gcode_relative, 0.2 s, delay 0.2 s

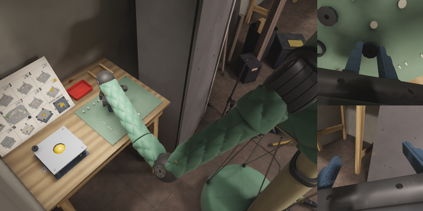R 243 -120 693, 80 58 -14, 59 -73 34, 110. L 754 459 894, 0 0 -100, -71 71 0, 26. Base. Camera -17 894 1983, 44 -45 -78, -69 -72 3

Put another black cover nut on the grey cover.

T2 G91 G1 X3.8 Y41.1 Z10.6 A-0.1 B0.0 C7.3 S0.0
